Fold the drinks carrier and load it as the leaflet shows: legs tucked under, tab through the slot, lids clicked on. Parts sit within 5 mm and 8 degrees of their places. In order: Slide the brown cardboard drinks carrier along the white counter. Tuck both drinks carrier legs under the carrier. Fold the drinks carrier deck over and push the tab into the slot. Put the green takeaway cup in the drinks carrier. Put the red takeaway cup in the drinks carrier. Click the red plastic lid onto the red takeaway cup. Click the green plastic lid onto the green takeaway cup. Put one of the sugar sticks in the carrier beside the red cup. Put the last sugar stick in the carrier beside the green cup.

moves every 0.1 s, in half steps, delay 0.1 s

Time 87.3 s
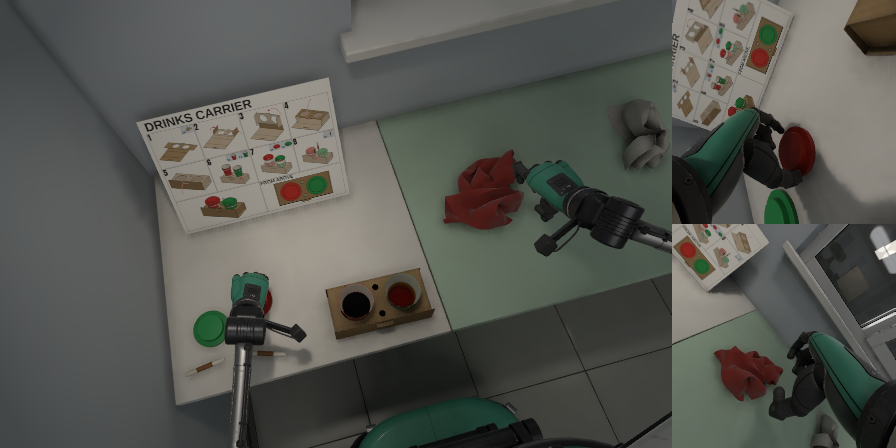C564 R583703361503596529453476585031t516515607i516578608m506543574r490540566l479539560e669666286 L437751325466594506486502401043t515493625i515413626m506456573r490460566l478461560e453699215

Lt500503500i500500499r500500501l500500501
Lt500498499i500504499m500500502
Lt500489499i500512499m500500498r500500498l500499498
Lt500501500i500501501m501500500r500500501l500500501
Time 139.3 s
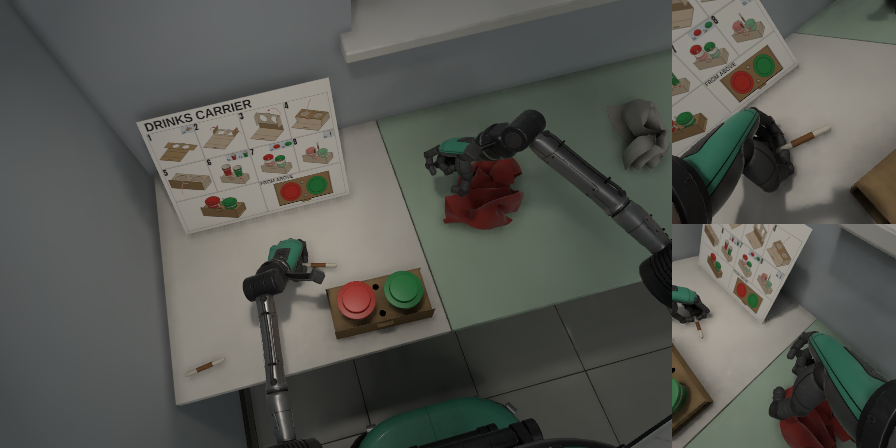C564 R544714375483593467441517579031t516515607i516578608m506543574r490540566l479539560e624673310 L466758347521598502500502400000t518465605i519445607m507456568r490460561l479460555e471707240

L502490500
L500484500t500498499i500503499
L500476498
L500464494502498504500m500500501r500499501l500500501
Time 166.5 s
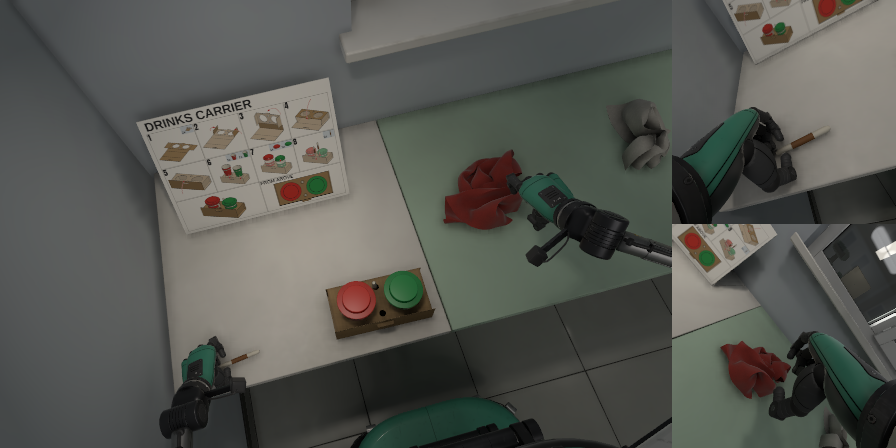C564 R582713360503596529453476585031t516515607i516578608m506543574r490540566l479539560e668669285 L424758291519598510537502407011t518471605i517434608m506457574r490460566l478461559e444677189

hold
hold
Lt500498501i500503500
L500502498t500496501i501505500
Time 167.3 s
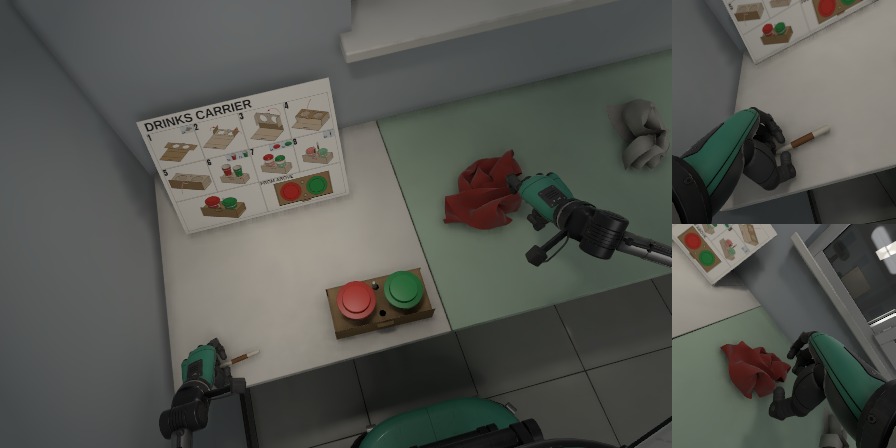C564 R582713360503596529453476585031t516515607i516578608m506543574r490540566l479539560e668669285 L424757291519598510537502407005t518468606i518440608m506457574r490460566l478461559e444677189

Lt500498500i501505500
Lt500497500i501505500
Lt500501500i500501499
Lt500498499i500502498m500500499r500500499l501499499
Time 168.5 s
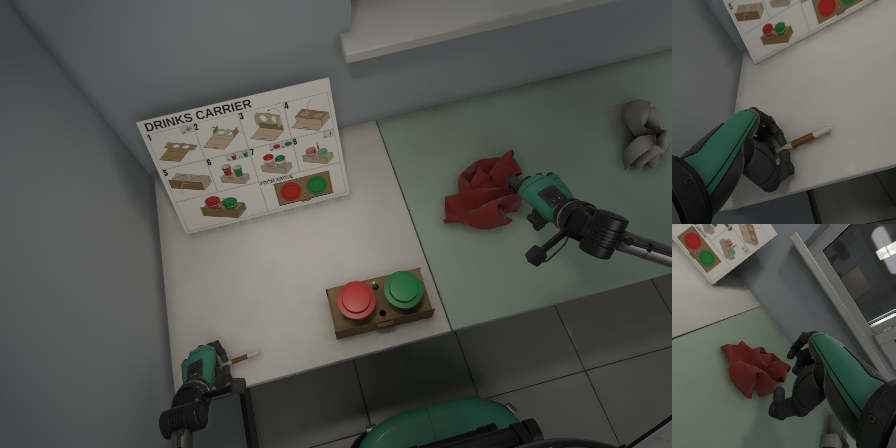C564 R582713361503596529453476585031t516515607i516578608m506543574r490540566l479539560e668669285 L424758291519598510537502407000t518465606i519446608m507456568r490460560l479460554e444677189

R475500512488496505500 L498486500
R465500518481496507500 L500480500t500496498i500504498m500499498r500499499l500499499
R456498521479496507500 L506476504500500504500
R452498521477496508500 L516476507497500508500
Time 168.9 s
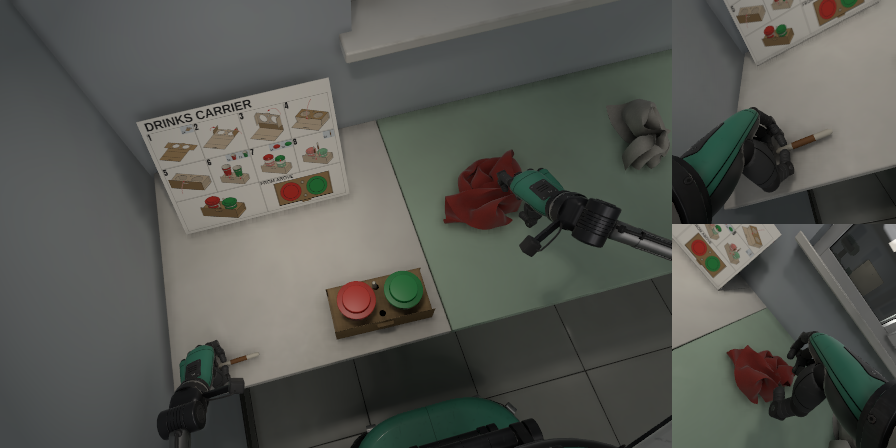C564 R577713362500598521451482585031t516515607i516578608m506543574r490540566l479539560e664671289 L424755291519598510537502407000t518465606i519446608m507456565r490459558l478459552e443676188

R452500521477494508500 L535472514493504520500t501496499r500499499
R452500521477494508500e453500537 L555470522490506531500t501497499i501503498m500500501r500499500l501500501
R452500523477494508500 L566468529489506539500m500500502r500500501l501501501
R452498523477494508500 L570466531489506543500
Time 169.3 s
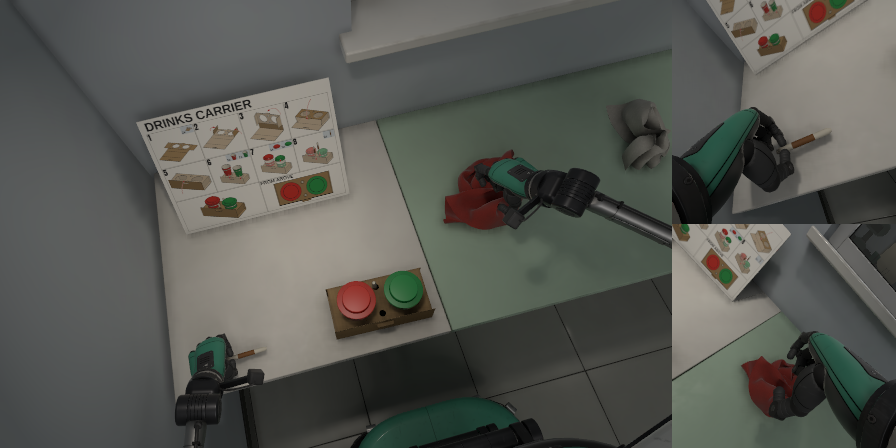C564 R567714366494600504449494586031t516515607i516578608m506543574r490540566l479539560e654672297 L430750293505600505534503406000t518465606i519446608m507455565r490458558l478459552e444676188

R452500521477496508500 L572466533489506543500
R452500521477496508500 L572468533489506543500t500496498i500504498
R452502523477494510500 L572470531489506543500m500500499r500499499
R452500523477494508500 L572470529489506543500l500499499
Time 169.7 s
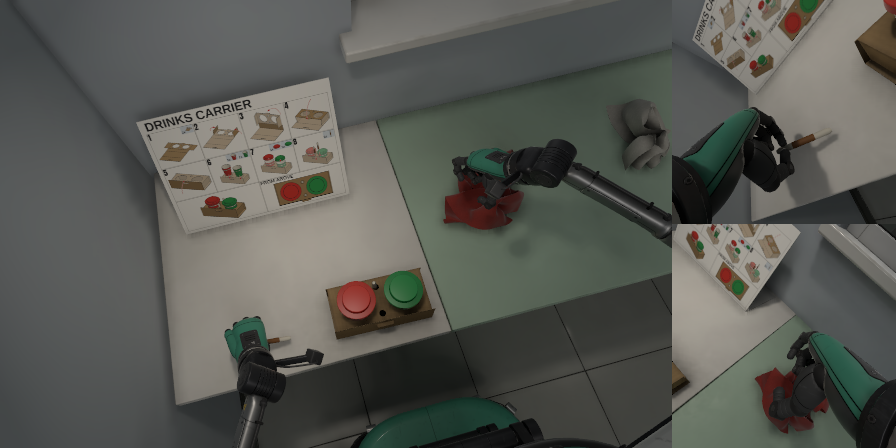C564 R556714370489598487446505584031t516515607i516578608m506543574r490540566l479539560e642673304 L444743299475597497530504405000t518465606i519446608m507455566r490458559l479460553e446685195

R457500519479496509500 L572470529489508543500m500500498
R461500517481496507500 L572470531489508543500
R471502514486498505500 L570474529489506541500
R479500509492498503500 L564478525490504535500
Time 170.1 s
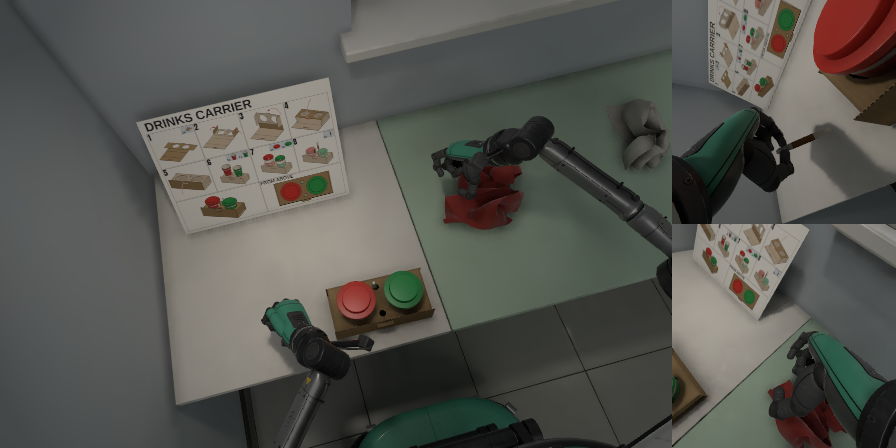C564 R547714374484594470442515580031t516515607i516578608m506543574r490540566l479539560e629672309 L458737305446583491524505403000t518465606i519446608m507455565r490457558l479459552e453698209

R490500503 L551488518492504524500
L537498511497502514500
R500498498500500500500 L522506506
L514506503500500500500
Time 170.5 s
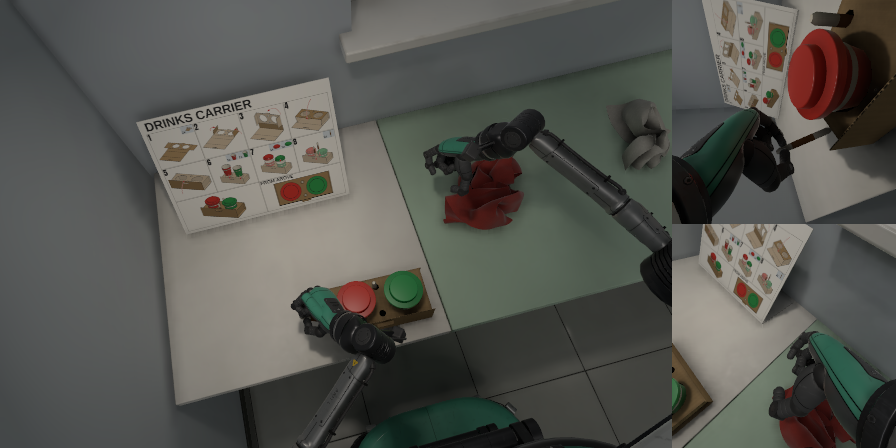C564 R544714375483593467441517579031t516515607i516578608m506543574r490540566l479539560e624672310 L468734310431571488520504402000t518465606i519446608m507455564r490457558l479459552e461705220

L510502501501502490500
L510496501503502480500
L512492501506500472500
L512490503506500468500
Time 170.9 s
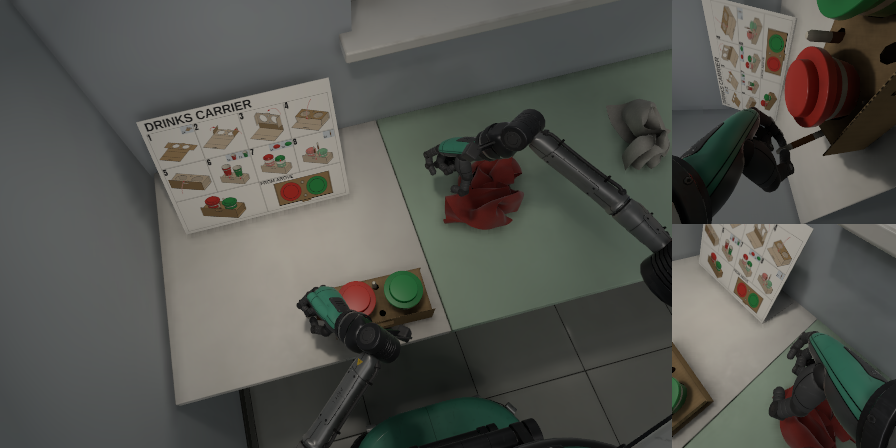C564 R544714375483593466441518579031t516515607i516578608m506543574r490540566l479539560e624672310 L471734310435575489520504402000t518465606i519446608m507455564r490457558l479459552e462706220

R500500500 L514492503506502468500
L514492503506502468500t501497499e491494485
L514494501506500468500t501498499i501503498m500500501l500501501e491494485
L514494503506500468500m500500502r500501501
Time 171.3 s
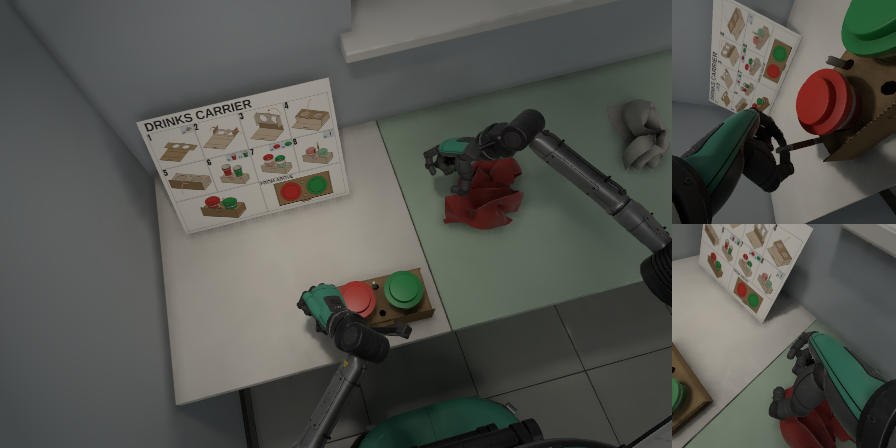C564 R544714375483593466441518579031t516515607i516578608m506543574r490540566l479539560e624672310 L475733311454588494520504402000t518465606i519446608m507455564r490457558l479459552e461705217

L516496503506502468500t501497499m500501503r500501502l500501502
L516498503506502468500i500503499
L514498501506500472500
L510498501506500476500
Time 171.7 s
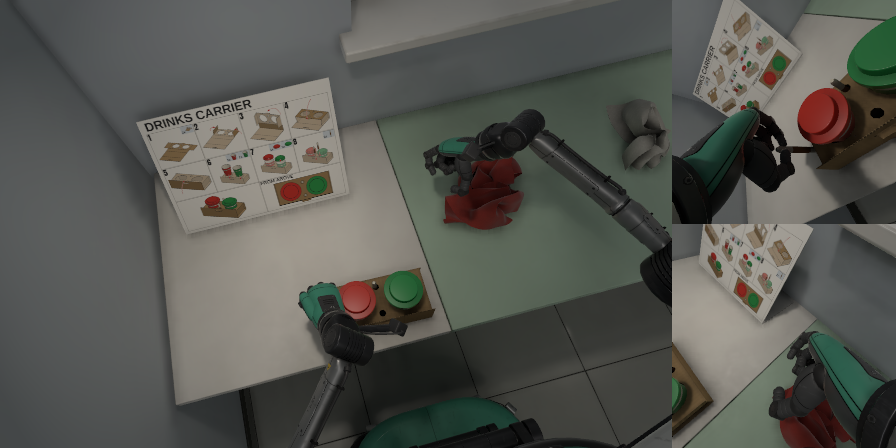C564 R544714375483593466441518579031t516515607i516578608m506543574r490540566l479539560e624672310 L479733312475597498520503402000t518466607i519446608m507456567r490458560l478460554e460705213

L506500500503500486500
hold
hold
hold
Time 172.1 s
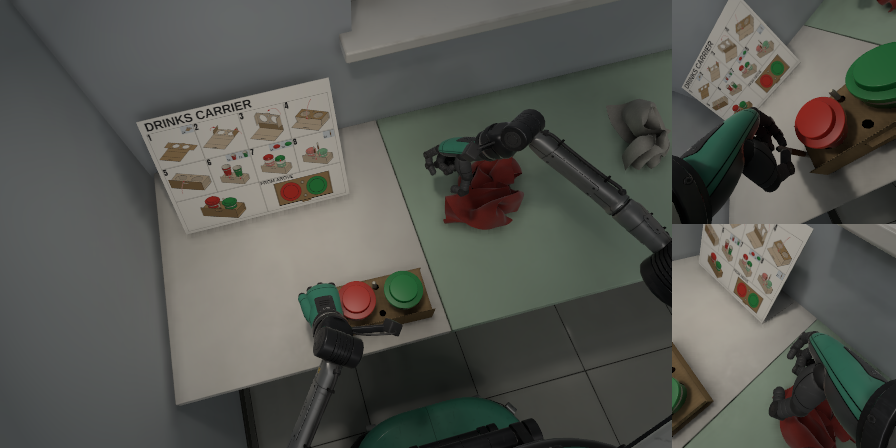C564 R544714375483593466441518579031t516515607i516578608m506543574r490540566l479539560e624672310 L481733312486599501521504402000t518465607i519445609m507457567r490458560l478460554e461705211

L496492500
L490484497
L486468497
L488452497
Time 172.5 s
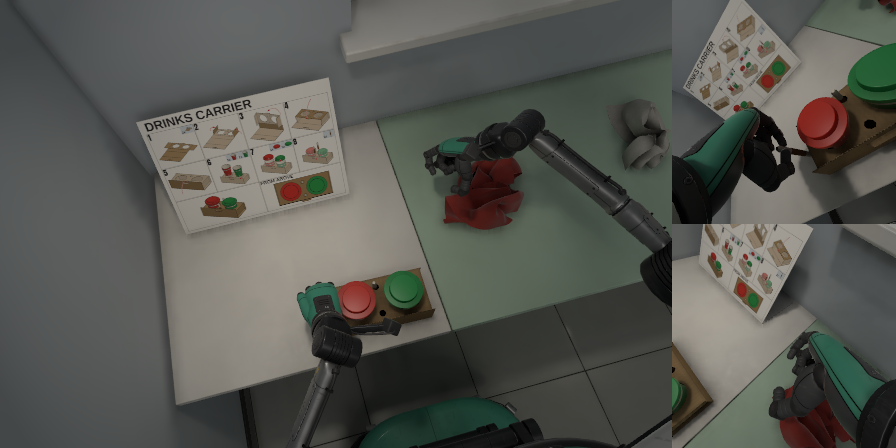C564 R544714375483593466441518579031t516515607i516578608m506543574r490540566l479539560e624672310 L480731312486599501521504402000t518465607i519446609m507457567r490458560l478460554e460705211

L492432499
L496418500
L498412500
L500412500
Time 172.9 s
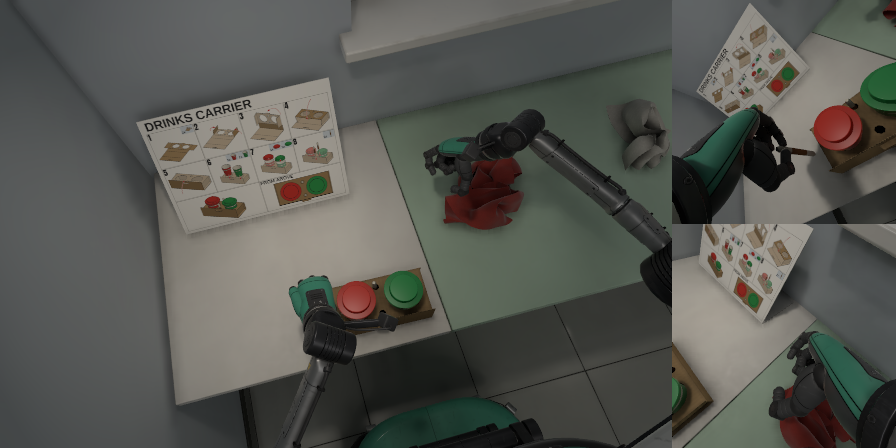C564 R544714375483593466441518579031t516515607i516578608m506543574r490540566l479539560e624672310 L478718312486599501520504402000t519465607i519445609m507457567r490458560l478460554e457703215

L508420501t500496498i501504497
L520430501500498502500t500497499i501503498
L544452503500494506500
L568476505499490510500m500500501
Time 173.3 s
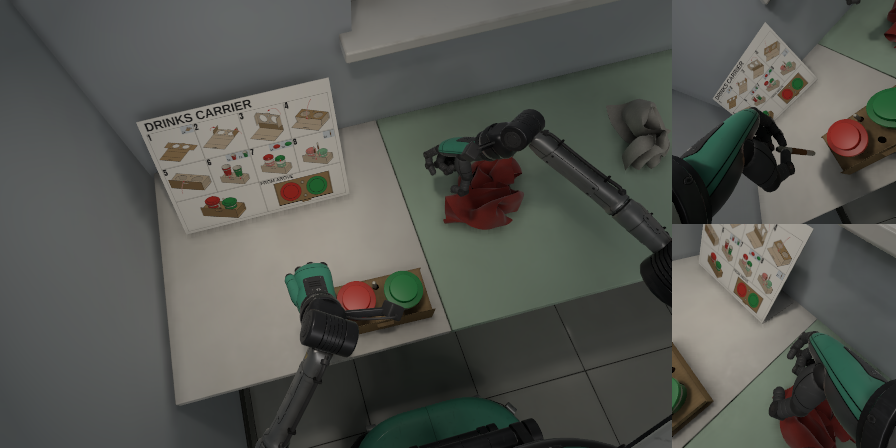C564 R544714375483593466441518579031t516515607i516578608m506543574r490540566l479539560e624672310 L480701312485599501521504402000t518465607i519445609m507457567r490458560l478460554e456701226

L582492508499488512500
L590496508499490510500t500496498e518478583
L584500508499492510500i500504498m500499499e468418588
L570504505499492508500i500504497r500500499l501500499e444372586
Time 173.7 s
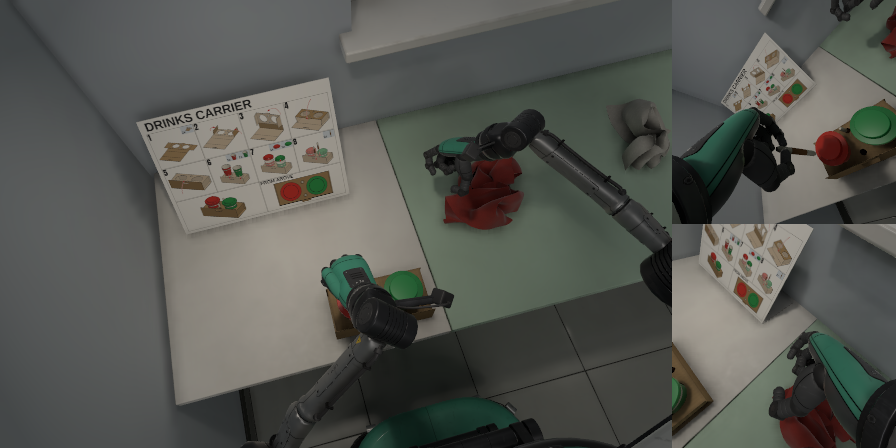C564 R544714375483593466441518579031t516515607i516578608m506543574r490540566l479539560e624672310 L496698313478598499528506404000t518465607i519445609m507457568r490458560l478460554e462699242

L548516503500490506500t501495498i501505497m500499498e459376571
L532534500500492504500m500500498r499499498l500499498e485432539
L520552499e501488510
L510562501t500496498i500504498
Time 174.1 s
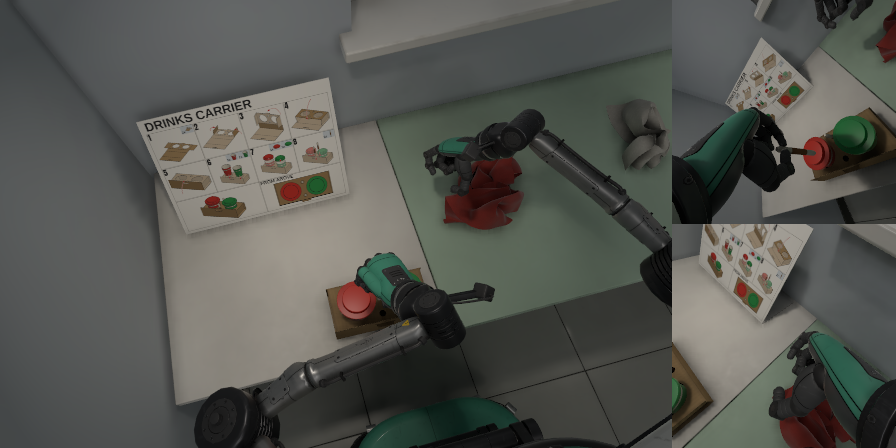C564 R544714375483593466441518579031t516515607i516578608m506543574r490540566l479539560e624672310 L506700314472596498533508406000t518465607i519445609m507455566r490458559l479460553e454678256

L502568500
L500568498t500497498i500503498m500500501r500500501l501500501
L500564498r500501502l501501502
L500550500m500500502
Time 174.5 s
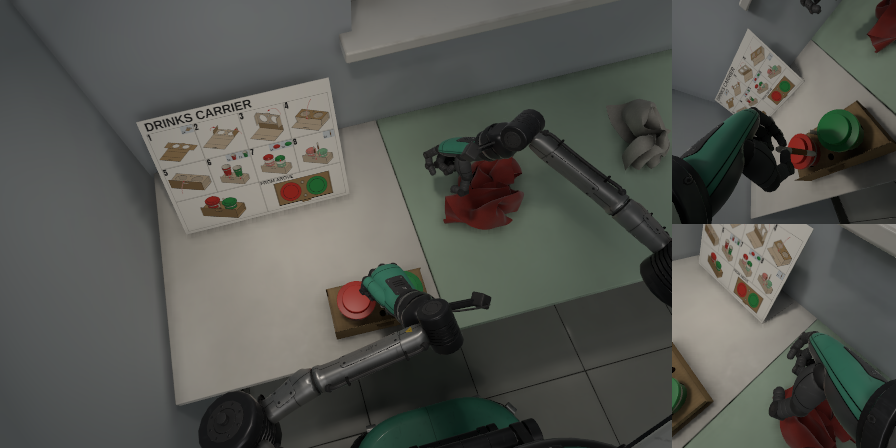C564 R544714375483593466441518579031t516515607i516578608m506543574r490540566l479539560e624672310 L508714314472596498534508406000t518465607i519445609m507456565r490458558l478459552e455682254

L500532500
L500514500
hold
hold
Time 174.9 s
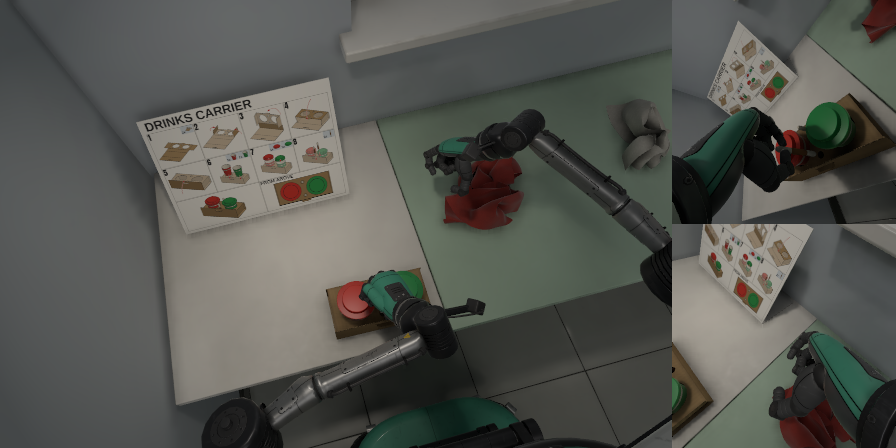C564 R544714375483593466441518579031t516515607i516578608m506543574r490540566l479539560e624672310 L508723314472596498534508406000t518465606i519445608m507456567r490459560l479460554e455685252

hold
hold
L502502500500494502500
L502506500500488504500
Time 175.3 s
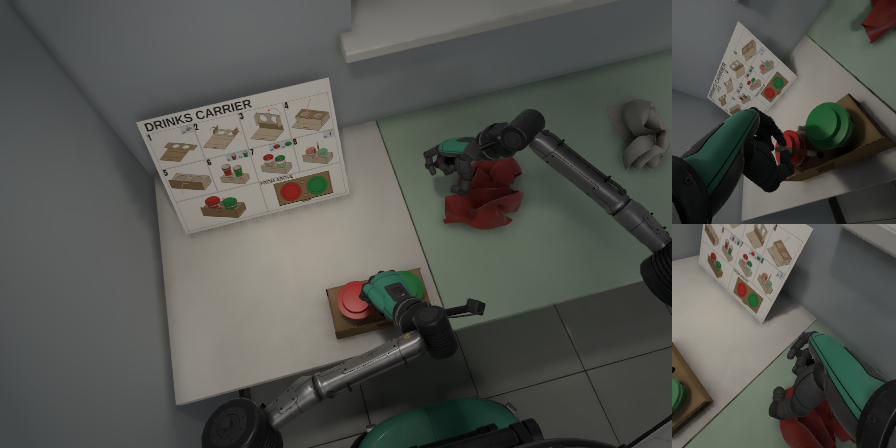C564 R544714375483593466441518579031t516515607i516578608m506543574r490540566l479539560e624672310 L508723314472596498534508406000t518465606i519445608m507456567r490459560l479460554e455685252

L504508500498482506500
L506510500498480506500
L506512500500486504500e519506517
L502512500500492502500
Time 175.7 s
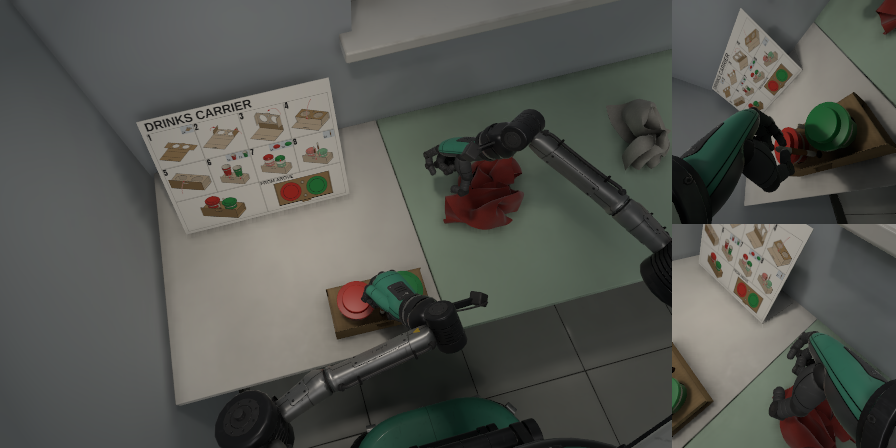C564 R544714375483593466441518579031t516515607i516578608m506543574r490540566l479539560e624672310 L509725314469595493544508411000t518465606i519445608m507456567r490459560l479460554e460687255

L498510500
L500508500
hold
hold
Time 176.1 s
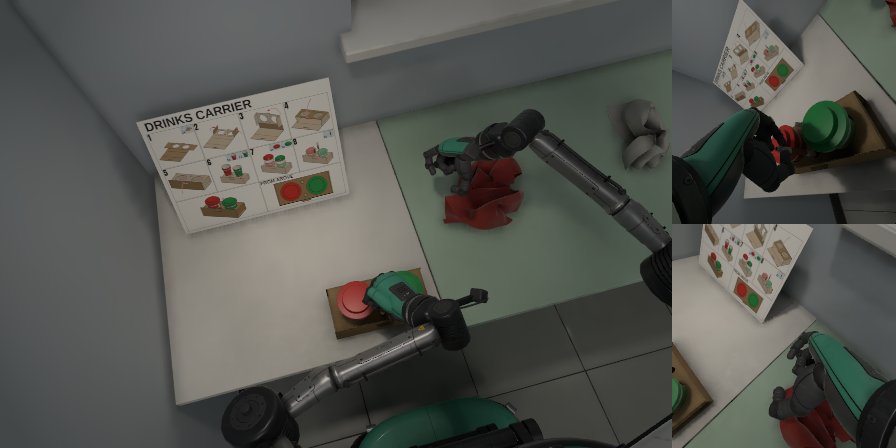C564 R544714375483593466441518579031t516515607i516578608m506543574r490540566l479539560e624672310 L509727314469595492547508412000t518465606i519445608m507456567r490459560l479460554e461688256

hold
hold
hold
L500502500
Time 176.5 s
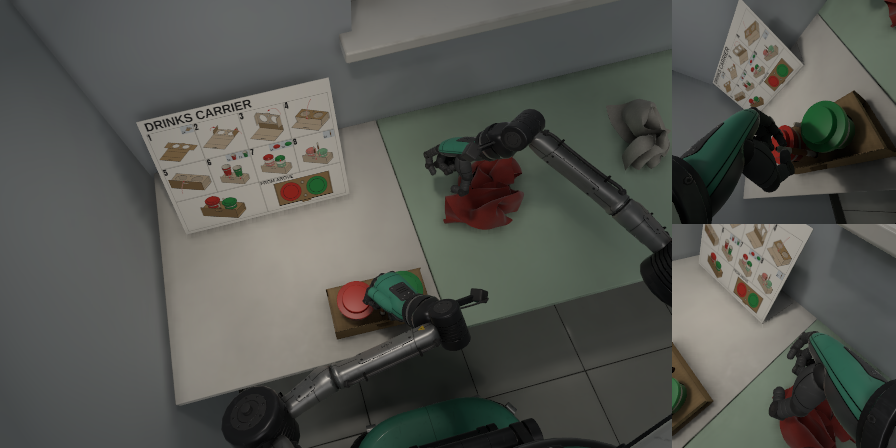C564 R544714375483593466441518579031t516515607i516578608m506543574r490540566l479539560e624672310 L509727314469595492547508412000t518465606i519445608m507456567r490459560l479460554e461688256

L500506500
L500508498
L498506498
hold
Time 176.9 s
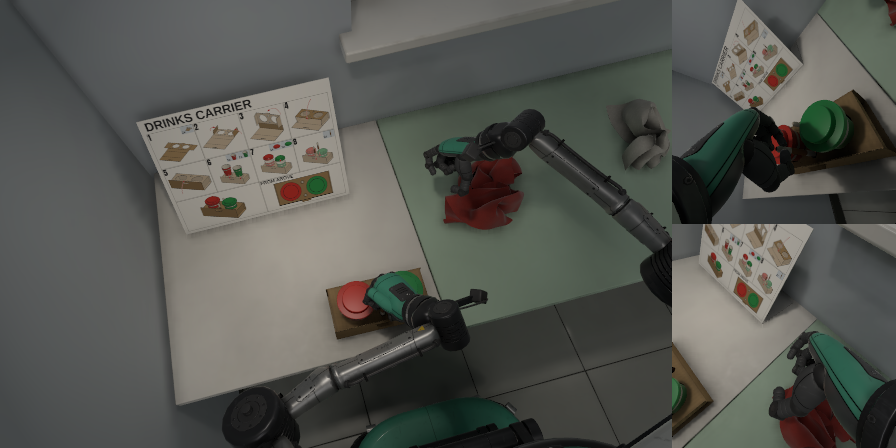C564 R544714375483593466441518579031t516515607i516578608m506543574r490540566l479539560e624672310 L509728314469595492547508412000t518465606i519445608m507456567r490459560l479460554e461688256

L500500500
hold
hold
L500510500
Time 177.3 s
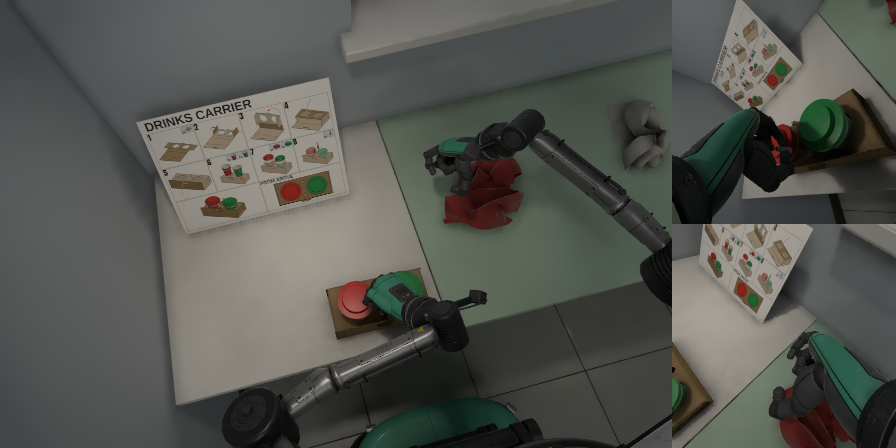C564 R544714375483593466441518579031t516515607i516578608m506543574r490540566l479539560e624672310 L509729314469595492547508412000t518465606i519445608m507456567r490459560l479460554e461688256

L500520500
L500528500
L500530500
L500530498
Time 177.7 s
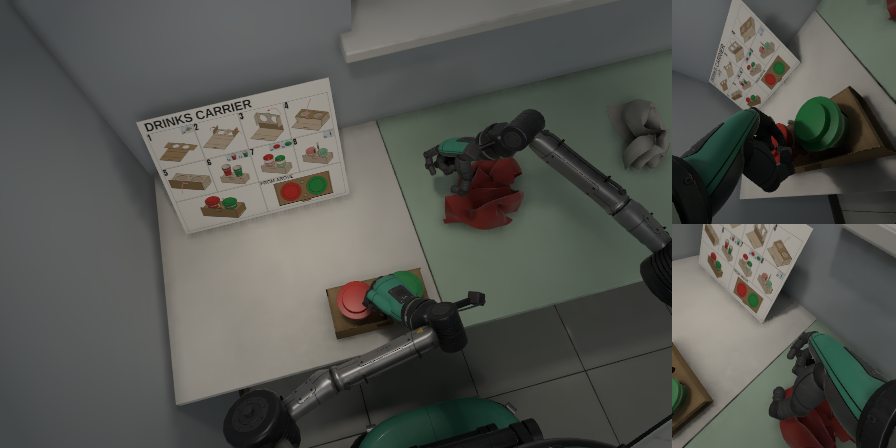C564 R544714375483593466441518579031t516515607i516578608m506543574r490540566l479539560e624672310 L509733314469595492547508412000t518465606i519445608m507456567r490459560l479460554e461689255

L502526500
L502520500
L500516500
L500510500
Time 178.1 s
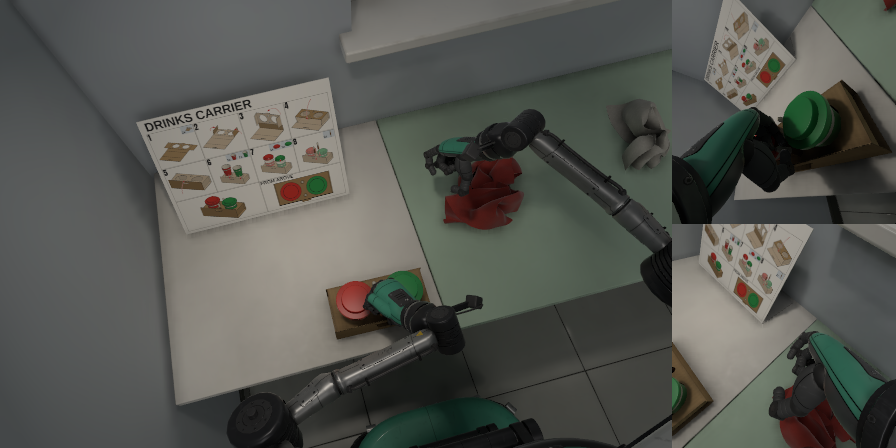C564 R544714375483593466441518579031t516515607i516578608m506543574r490540566l479539560e624672310 L509738314469595492547508412000t518466606i519445608m507456567r490459560l479460554e462691254

L500506498
hold
hold
hold
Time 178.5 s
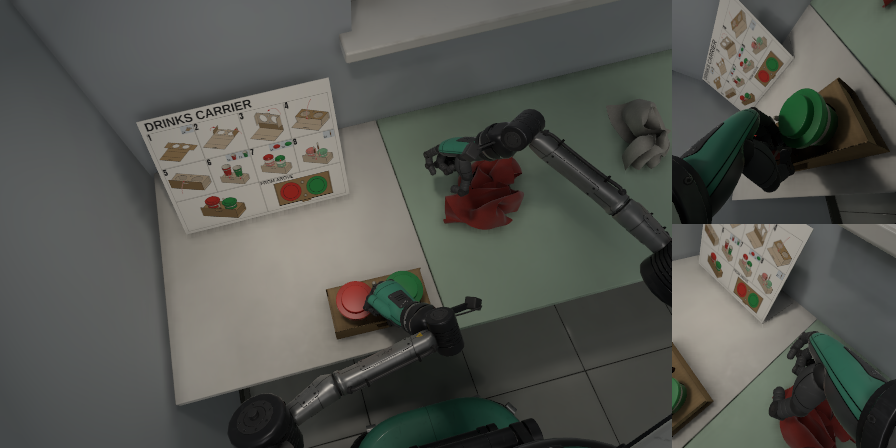C564 R544714375483593466441518579031t516515607i516578608m506543574r490540566l479539560e624672310 L509740314469595492547508412000t518465606i519445608m507456567r490459560l479460554e462692253

hold
hold
Lt500498499i500502499
Lt501500500i500501500
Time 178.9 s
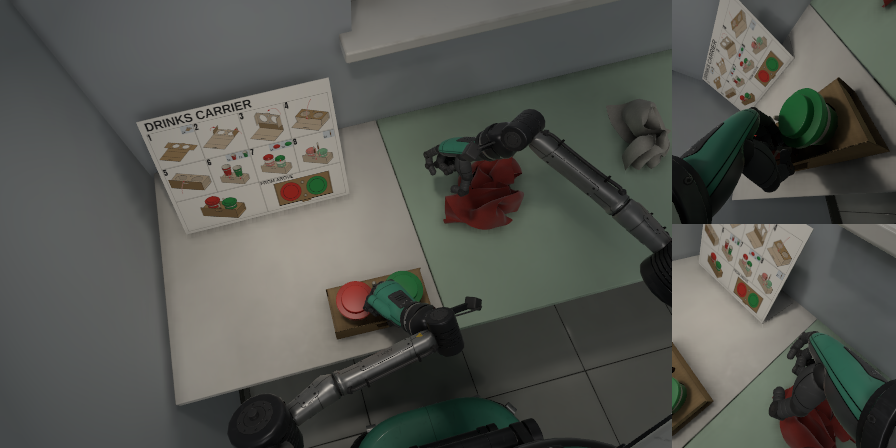C564 R544714375483593466441518579031t516515607i516578608m506543574r490540566l479539560e624672310 L509740314469595492547508412000t518465606i519445608m507456567r490459560l479460554e462692253

Lt500501500i500499500
Lt500502500i500498500
Lt500503500i500497500
Lt500504501i499494500m500500501r500500501l500500501
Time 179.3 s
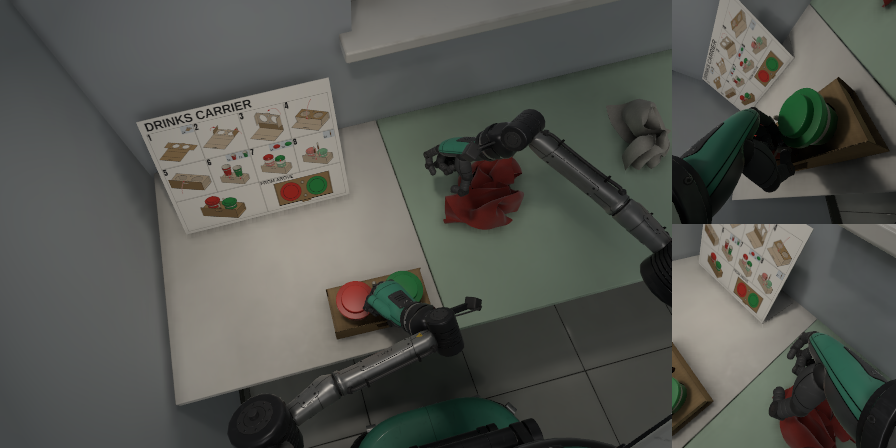C564 R544714375483593466441518579031t516515607i516578608m506543574r490540566l479539560e624672310 L509740314469595492547508412001t518466606i519445608m507456567r490459560l479460554e462692253

Lt500502500m500501504r500501503l500501502
Lt499499500i499495500m500501504l500501503
Lt500498500m500500502r500500502l500500502
Lt500499500m500500501r500500502
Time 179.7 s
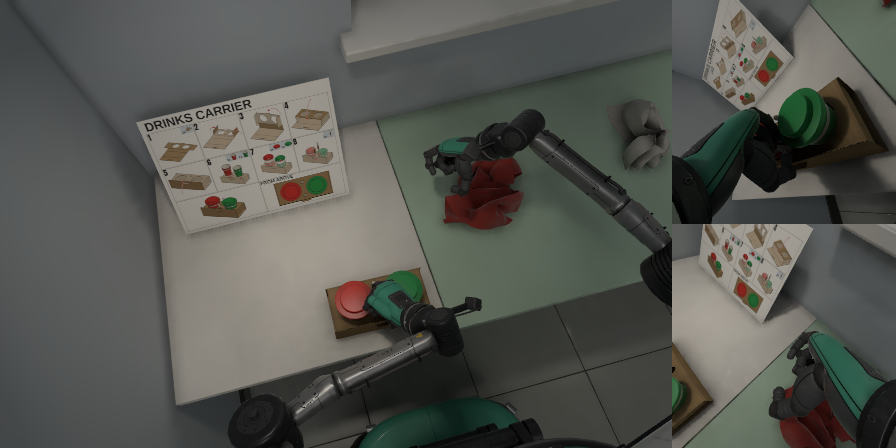C564 R544714375483593466441518579031t516515607i516578608m506543574r490540566l479539560e624672310 L509740314469595492547508412007t518469606i518439608m507457571r490459562l478461556e462692253

L498496502r500500501l501500501
L498492500i500499500
L500488500
L500484500
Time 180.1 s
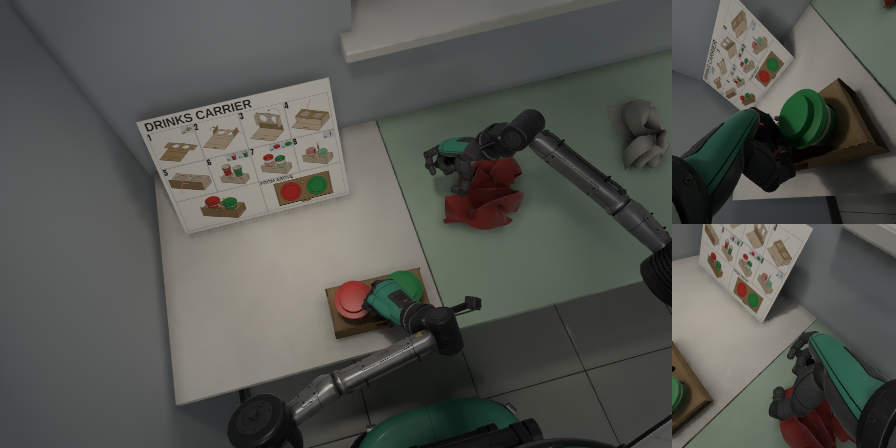C564 R544714375483593466441518579031t516515607i516578608m506543574r490540566l479539560e624672310 L509739314469595492547508412006t518468606i518438608m507457571r490459564l479461558e462691253

L500480500i500501500m499500502r500500501l500500501
L500476500e495488508
L500474500r500500501
L500474500r500500501l500500501
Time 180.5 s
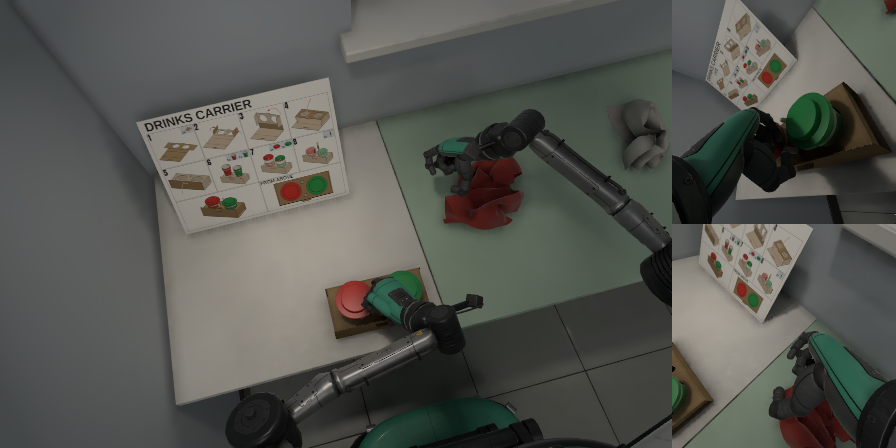C564 R544714375483593466441518579031t516515607i516578608m506543574r490540566l479539560e624672310 L509735314469595492547508412006t518468606i518438608m506457573r490459565l479461559e461690254

L500482498
Lm500499501
hold
hold
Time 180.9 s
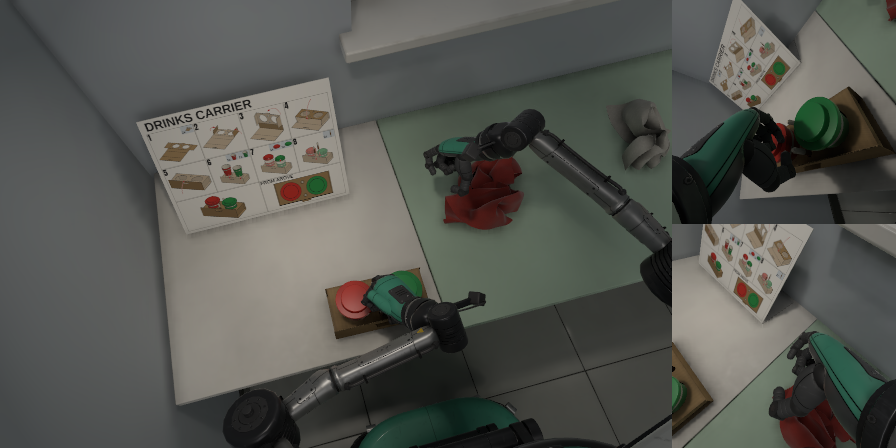C564 R544714375483593466441518579031t516515607i516578608m506543574r490540566l479539560e624672310 L509731314469595492547508412006t518468606i518438608m506457573r490459566l478461559e461689255

L496492500502506500500
L488484497502512498500
L468476496504518494500
L446472494508522495500
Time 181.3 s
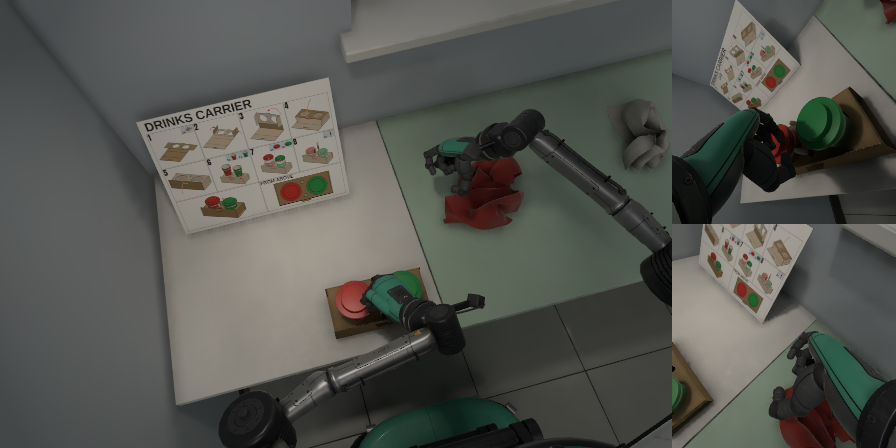C564 R544714375483593466441518579031t516515607i516578608m506543574r490540566l479539560e624672310 L508730314469595494545509411006t518468606i518438608m506456574r490459566l478461559e459688254

L416470494510524495500
L394470497508526495500
L380472498508526495500e420410378
L374472497508524495500e437402373
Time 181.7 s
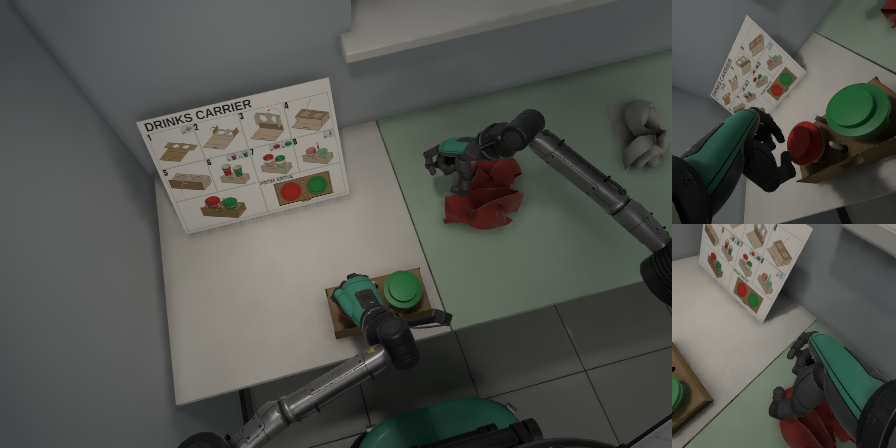C564 R544714375483593466441518579031t516515607i516578608m506543574r490540566l479539560e624672310 L492724314472596505528513405006t518468606i518438608m506456574r490459566l478461559e443677237

L372472497510524495500e458400377
L374472497510524495500
L376472497508524495500
L382476498508522495500
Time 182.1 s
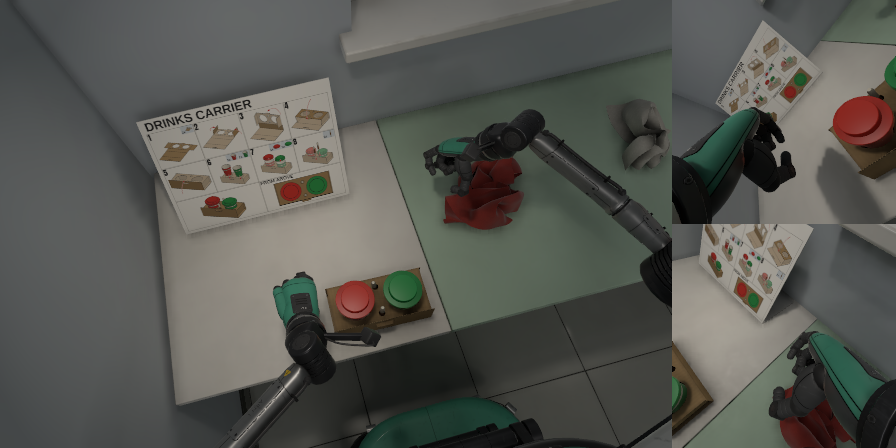C564 R544714375483593466441518579031t516515607i516578608m506543574r490540566l479539560e624672310 L465718313477596516511519402006t518468606i518438608m506456574r490459566l478461559e433657212

L406480499508516497500
L436486500506512496500
L468492502
hold
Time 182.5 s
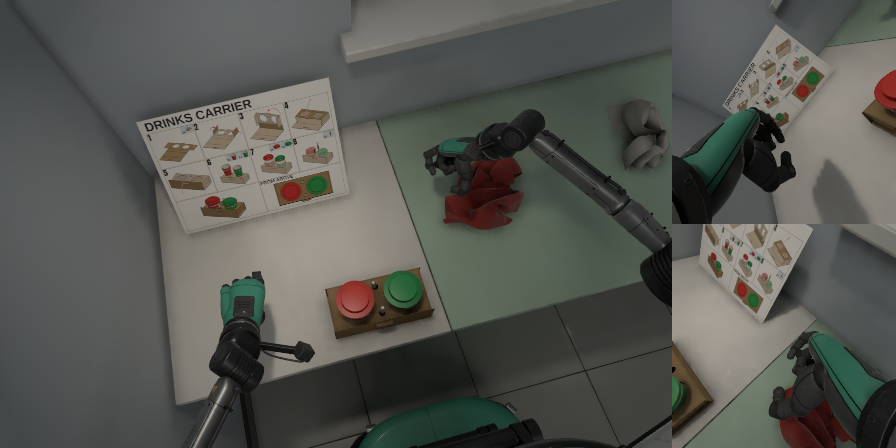C564 R544714375483593466441518579031t516515607i516578608m506543574r490540566l479539560e624672310 L446713313483596524499524403006t518468606i518438608m506456574r490459566l478461559e434648200

L500500500
hold
hold
hold
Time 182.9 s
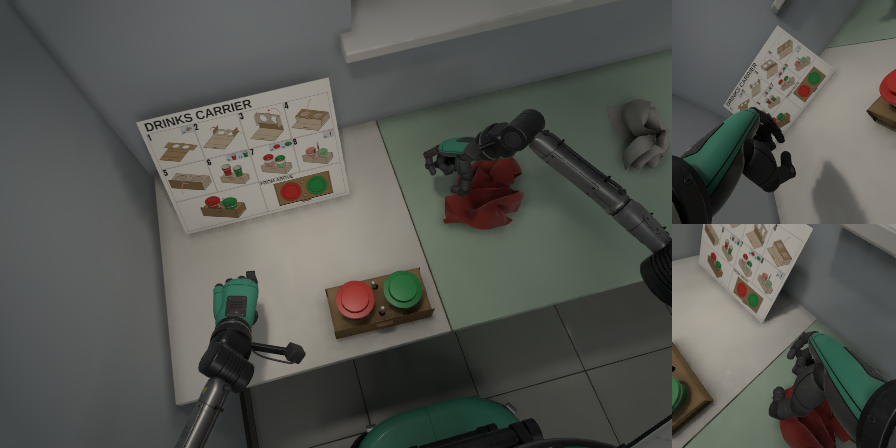C564 R544714375483593466441518579031t516515607i516578608m506543574r490540566l479539560e624672310 L444713313483596524498524403006t518468606i518438608m506456574r490459566l478461559e434647199

hold
hold
hold
hold
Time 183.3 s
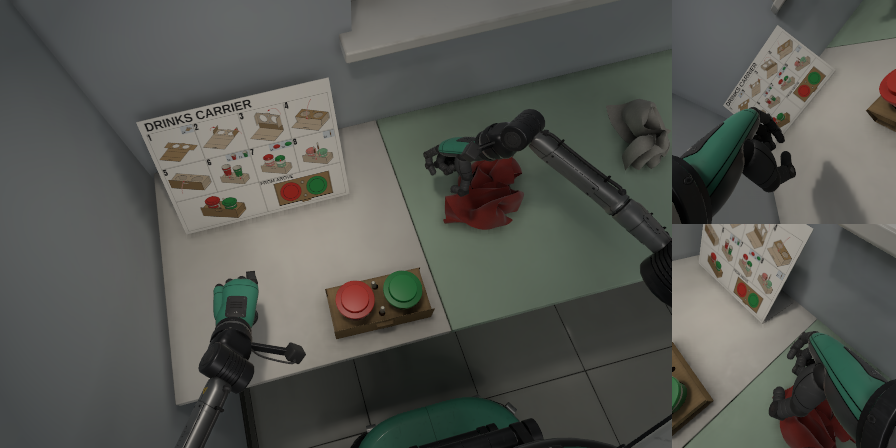C564 R544714375483593466441518579031t516515607i516578608m506543574r490540566l479539560e624672310 L444713313483596524498524403006t518468606i518438608m506456574r490459566l478461559e434647199

hold
hold
hold
hold
